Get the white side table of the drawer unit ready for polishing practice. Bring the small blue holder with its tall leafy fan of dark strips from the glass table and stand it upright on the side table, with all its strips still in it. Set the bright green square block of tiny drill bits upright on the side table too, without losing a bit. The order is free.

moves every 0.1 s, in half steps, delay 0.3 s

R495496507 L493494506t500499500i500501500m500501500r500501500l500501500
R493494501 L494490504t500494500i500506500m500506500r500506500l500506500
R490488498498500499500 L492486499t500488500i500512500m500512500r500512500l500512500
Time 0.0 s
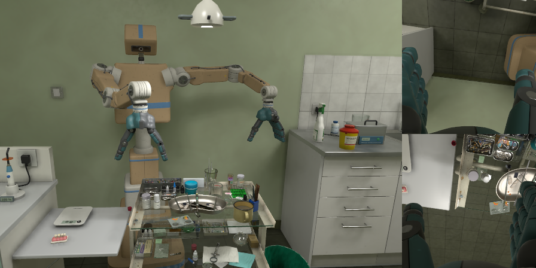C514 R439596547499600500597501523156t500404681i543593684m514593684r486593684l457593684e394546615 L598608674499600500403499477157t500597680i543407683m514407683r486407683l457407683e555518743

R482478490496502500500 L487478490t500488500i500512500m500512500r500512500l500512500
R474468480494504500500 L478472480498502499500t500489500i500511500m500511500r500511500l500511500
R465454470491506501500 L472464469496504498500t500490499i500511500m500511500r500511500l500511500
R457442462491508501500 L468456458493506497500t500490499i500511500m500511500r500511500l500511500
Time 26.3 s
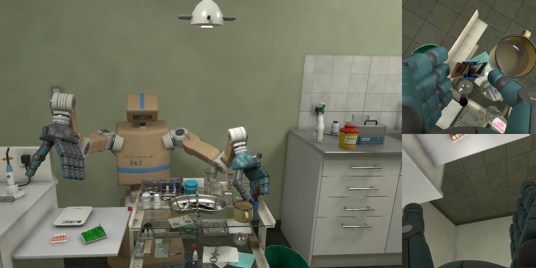C514 R366600504495590456597494476156t500404681i543593684m514593684r486593684l457593684e356599590 L560642555524588459420494440063t500545680i543457683m514457683r486457683l457457683e535637646

L504512500t500501500
L506506502498500499500t500502500
L504500502
L501500503498500499500
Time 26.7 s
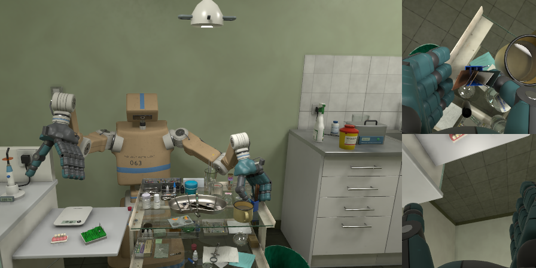C514 R366600504495590456597494476156t500404681i543593684m514593684r486593684l457593684e356599590 L563648554524588459420494440058t500543680i543459684m514459684r486459684l457459684e535639646

Ll500499500
hold
L497500501t500497500i500503500m500503500r500503500l500503500
L494496500500502500500t500492500i500508500m500508500r500508500l500508500
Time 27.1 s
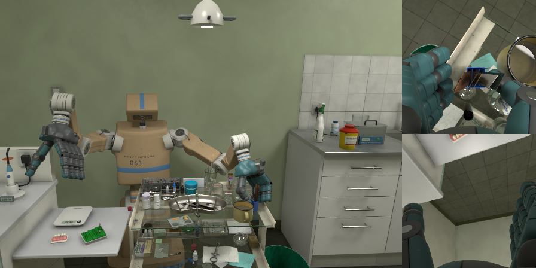C514 R366600504495590456597494476156t500404681i543593684m514593684r486593684l457593684e356599590 L564648554524588459420494440059t500544680i543459683m514459683r486459683l457459683e535640647

L492494499501504498500t500488500i500512500m500512500r500512500l500512500
L490494498t500488500i500512500m500512500r500512500l500512500
L490494498t500488500i500512500m500512500r500512500l500512500
L492494499t500488500i500510500m500510500r500510500l500510500
L494494500498502499500t500495500i500505500m500505500r500505500l500505500
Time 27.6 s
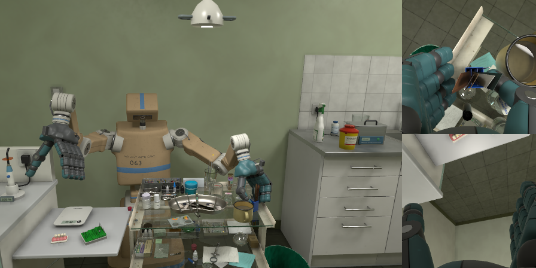C514 R366600504495590456597494476156t500404681i543593684m514593684r486593684l457593684e356599590 L563648553524588459419495442044t500538680i543468684m514468684r486468684l457468684e534640646

L494496500t500499500i500501500m500501500r500501500l500501500
Lt500497498
Lt500493498i500502499m500502499r500502499l500502499
L497496503t500491497i500503499m500503499r500503499l500503499
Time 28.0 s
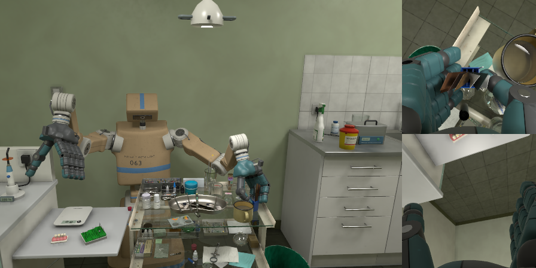C514 R366600504495590456597494476156t500404681i543593684m514593684r486593684l457593684e356599590 L561648552524587458418495442028t500530681i543477684m514477684r486477684l457477684e534640646

Lt500492498
Lt500492498i500504499m500504499r500504499l500504499
L499494502
L499488502
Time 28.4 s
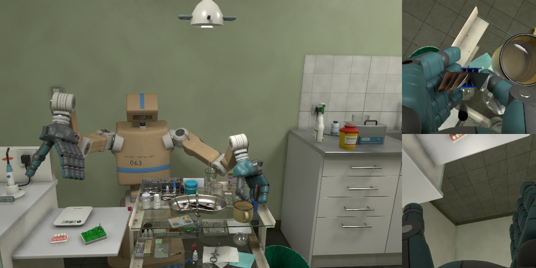C514 R366600504495590456597494476156t500404681i543593684m514593684r486593684l457593684e356599590 L561648552524587458418495442027t500529680i543476684m514476684r486476684l457476684e534640646

L497480503
L497468503
L498458504500502500500
L504440506500510500500
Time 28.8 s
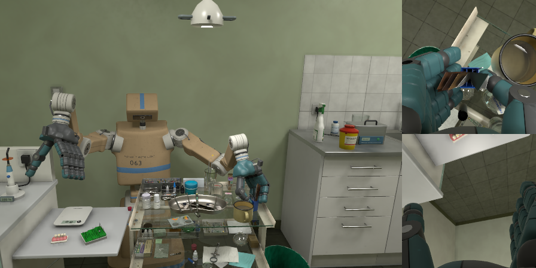C514 R366600504495590456597494476156t500404681i543593684m514593684r486593684l457593684e356599590 L561647552524588458418495442026t500529680i543477684m514477684r486477684l457477684e534639645

L506428511500520500500
L509422515500528500500
L509424515500534500500
L502430510498538499500
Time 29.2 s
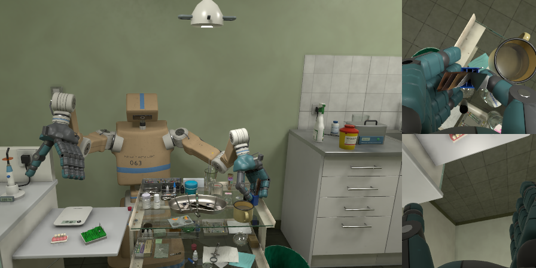C514 R366600504495590456597494476156t500404681i543593684m514593684r486593684l457593684e356599590 L562637552522588457416495447026t500529680i543477684m514477684r486477684l457477684e535631644

L494436504498538499500
L484442496498538499500
L472446488500538500500
L458452482500538500500
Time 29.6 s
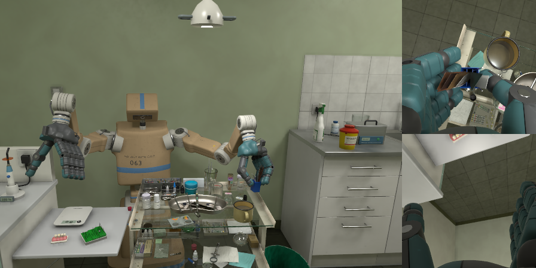C514 R366600504495590456597494476156t500404681i543593684m514593684r486593684l457593684e356599590 L563623554510588453405495470026t500529680i543477684m514477684r486477684l457477684e537619644

L445456477498538499500
L432462471499536497500
L419466466498536499500
L406474465500536500500
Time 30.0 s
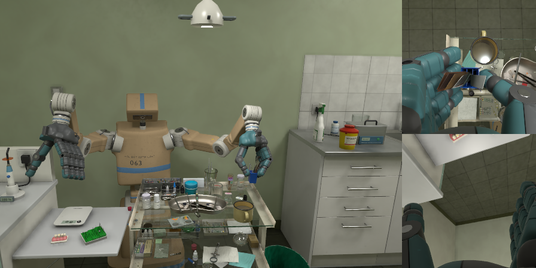C514 R366600504495590456597494476156t500404681i543593684m514593684r486593684l457593684e356599590 L556612551496588452400494499026t500529680i543477684m514477684r486477684l457477684e531607639

L397480467500534500500
L391488469498532499500
L392494474498530499500
L393500476500528500500
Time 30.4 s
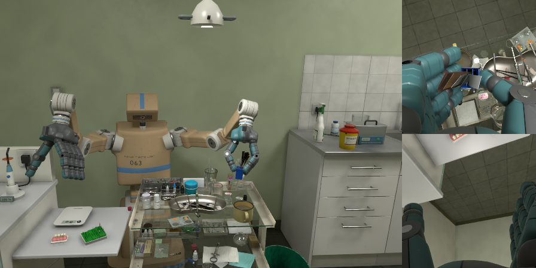C514 R366600504495590456597494476156t500404681i543593684m514593684r486593684l457593684e356599590 L539606543483588455404495526026t500529680i543477684m514477684r486477684l457477684e520598632

L392500478499528502500
L390504482499528502500
L389508486499528502500
L390512488500528500500
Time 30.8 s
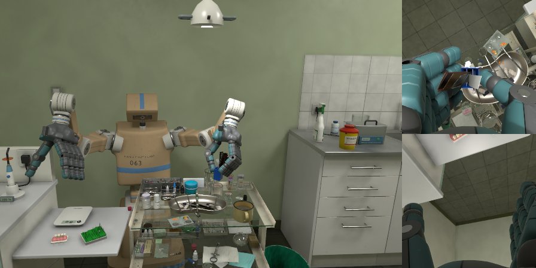C514 R366600504495590456597494476156t500404681i543593684m514593684r486593684l457593684e356599590 L516606536474588460412495547026t500529680i543477684m514477684r486477684l457477684e510595627

L391514491500526500500
L391518495499526502500
L392522500499528502500
L394526505497528501500
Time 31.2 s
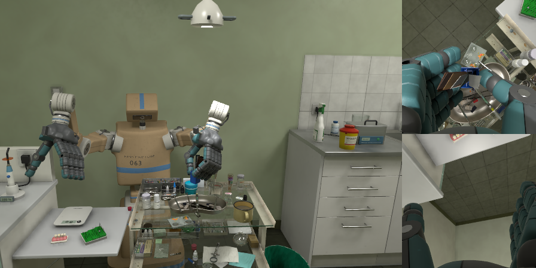C514 R366600504495590456597494476156t500404681i543593684m514593684r486593684l457593684e356599590 L492608531466588467424495565026t500529680i543477684m514477684r486477684l457477684e498594622

L395530512497528501500
L399536514499528502500
L400536516501528503500
L400540521500528500500
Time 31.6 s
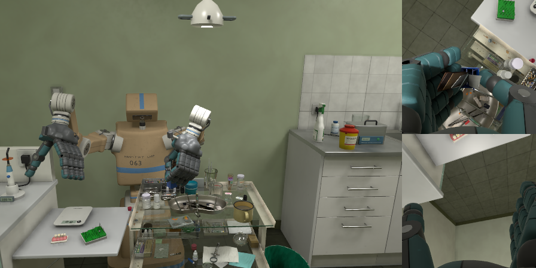C514 R366600504495590456597494476156t500404681i543593684m514593684r486593684l457593684e356599590 L469613530460588474439496579026t500529680i543477684m514477684r486477684l457477684e489599618

L404544522500530500500
L404548522499530502500
L405550525501532503500
L410554529501534503500
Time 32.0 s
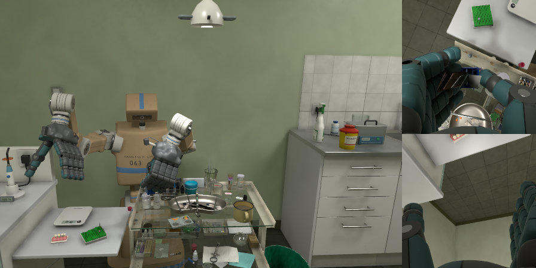C514 R366600504495590456597494476156t500404681i543593684m514593684r486593684l457593684e356599590 L447622532456588483457496590026t500529680i543477684m514477684r486477684l457477684e479605616

L412552534499536502500
L419554542500536500500
L428554548500536500500
L438552554499538502500
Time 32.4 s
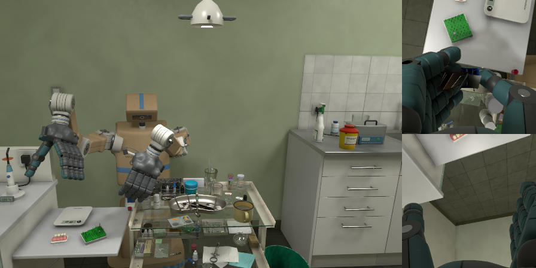C514 R366600504495590456597494476156t500404681i543593684m514593684r486593684l457593684e356599590 L426634535452588495481495598026t500529680i543477684m514477684r486477684l457477684e468609615

L447552558499538502500
L458554554499534502500
L465556548500528500500
L479552535500518500500
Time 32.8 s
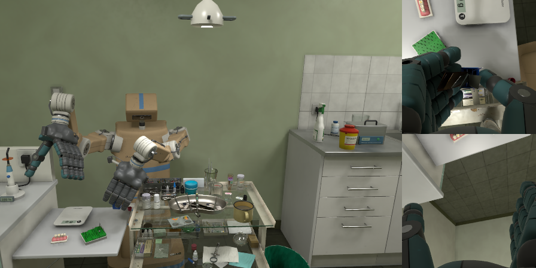C514 R366601504495590456597494476156t500404681i543593684m514593684r486593684l457593684e356599590 L411646544452588509509495599026t500529680i543477684m514477684r486477684l457477684e460617616

L489544521500510500500
L499532513
L501518509
L501510507
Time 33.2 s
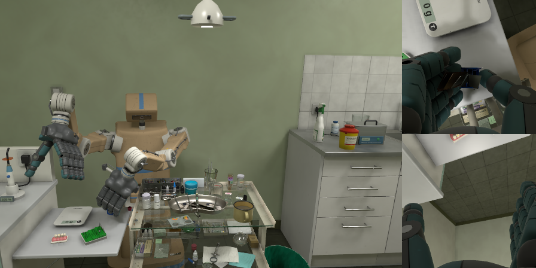C514 R366600504495590456597494476156t500404681i543593684m514593684r486593684l457593684e356599590 L404658551455588517526495596026t500529680i543477684m514477684r486477684l457477684e456626617

L501506507
L503504508
hold
hold
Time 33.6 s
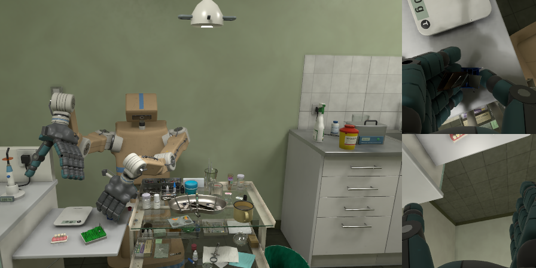C514 R366600504495590456597494476156t500404681i543593684m514593684r486593684l457593684e356599590 L403663551455588517527495596026t500529680i543477684m514477684r486477684l457477684e456628617

L501498507t500497499i500502499m500502499r500502499l500502499
L499496508t500499500i500499500m500499500r500499500l500499500
L499496508502500501500t500501500
L501494509t500502500i500498500m500498500r500498500l500498500
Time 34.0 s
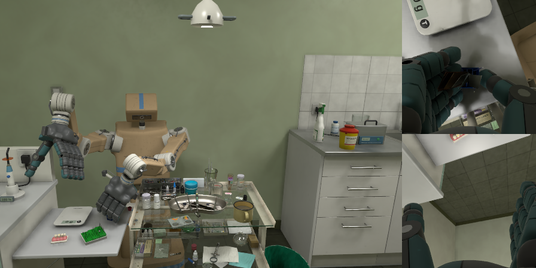C514 R366601504495590456597494476156t500404681i543593684m514593684r486593684l457593684e356599590 L403663551455588517527495596027t500529680i543477684m514477684r486477684l457477684e456628617

L506492507501500503500t500502500i500498500m500498500r500498500l500498500
L508492506t500503500i500497500m500497500r500497500l500497500
L508490506500500504500t500509500i500491500m500490500r500490500l500491500
L508488506500500506500t500514500i500486500m500486500r500486500l500486500
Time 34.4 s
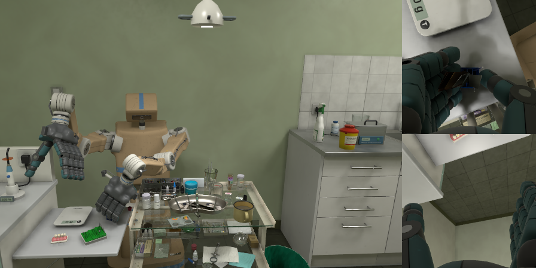C514 R366601504495590456597494476156t500404681i543593684m514593684r486593684l457593684e356599590 L403663551454587518527494596031t500531680i543475684m514475684r486475684l457475684e456627617

L508484506501500507500t500518500i500482500m500482500r500482500l500482500
L511480505503500508500t500518500i500483500m500483500r500483500l500483500
L510472507502500510500t500512500
L512468507502500512500
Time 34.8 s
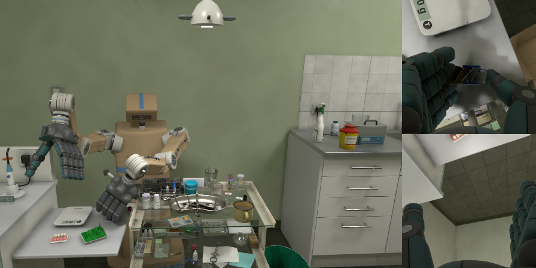C514 R366600504495590456597494476156t500404681i543593684m514593684r486593684l457593684e356599590 L405661551451585519528495596054t500541681i543462684m514462684r486462684l457462684e458626617

L509458508503500512500t500504500
L509448510505500513500
L506436516505500515500
L507428520506500518500
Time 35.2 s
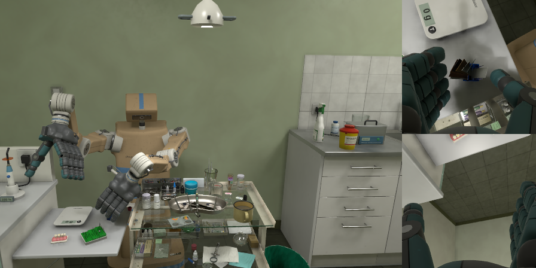C514 R366601504495590456597494476156t500404681i543593684m514593684r486593684l457593684e356599590 L406654550445581521528495596076t500552681i543451684m514451684r486451684l457451684e460621616

L506422522506500518500
L504420526506500518500
L504430528505500519500
L504442528507500520500
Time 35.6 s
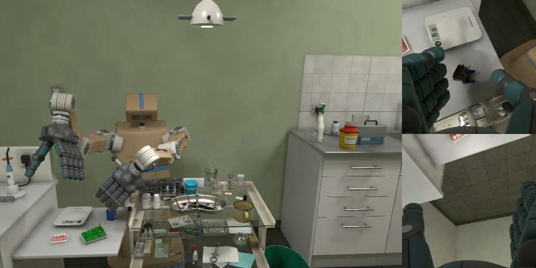C514 R366600504495590456597494476156t500404681i543593684m514593684r486593684l457593684e356599590 L407639551435572524529494595077t500553681i543451684m514451684r486451684l457451684e462610616

L505458524507500520500
L504472521505500519500
L503490519503500512500
hold
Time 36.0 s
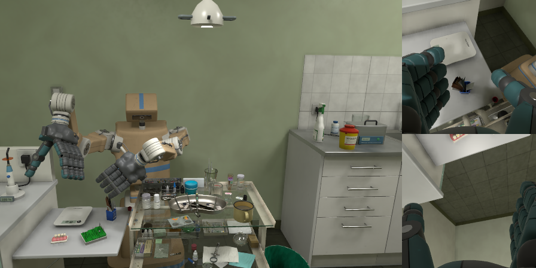C514 R366601504495590456597494476156t500404681i543593684m514593684r486593684l457593684e356599590 L407626553426562527530494595077t500553681i543451684m514451684r486451684l457451684e466607616

hold
hold
L502498516
hold
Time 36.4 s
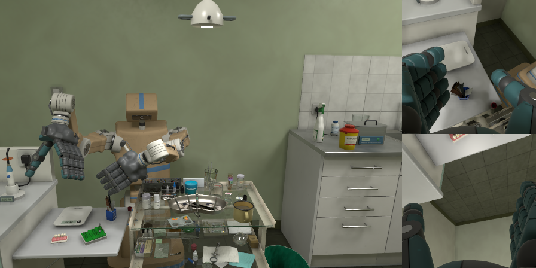C514 R366600504495590456597494476156t500404681i543593684m514593684r486593684l457593684e356599590 L407625553423557528531494595077t500553681i543451684m514451684r486451684l457451684e467610615

hold
hold
hold
hold
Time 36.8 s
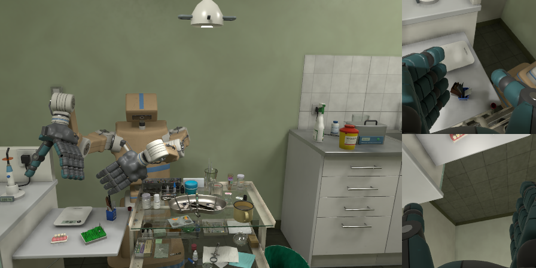C514 R366600504495590456597494476156t500404681i543593684m514593684r486593684l457593684e356599590 L407625554423557528531494595077t500553681i543451684m514451684r486451684l457451684e468610615

hold
hold
hold
hold
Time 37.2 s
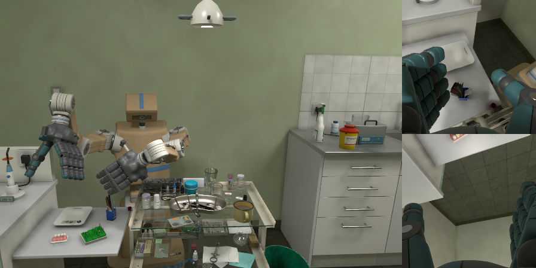C514 R366600504495590456597494476156t500404681i543593684m514593684r486593684l457593684e356599590 L407625554423557528531494595077t500553681i543451684m514451684r486451684l457451684e468610615

hold
hold
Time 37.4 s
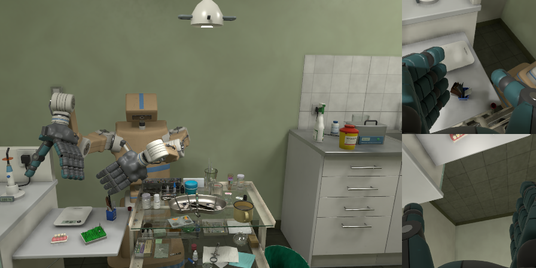C514 R366600504495590456597494476156t500404681i543593684m514593684r486593684l457593684e356599590 L407625554423557528531494595077t500553681i543451684m514451684r486451684l457451684e468610615

hold
hold
hold
hold
hold
hold
hold
hold
hold
L503498514
done
